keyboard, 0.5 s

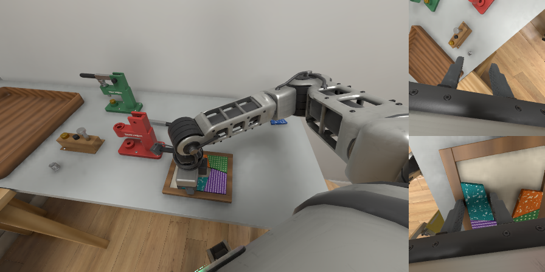R -38 446 209, -1 100 0, 7 0 100, 46. L -338 145 185, -14 93 35, 34 37 -86, 46. Base. Head -26 49. Camera 477, 0 75 66, 100 0 0

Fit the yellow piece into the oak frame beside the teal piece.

R> d2 r34 w21 i1 q4 j1 z40
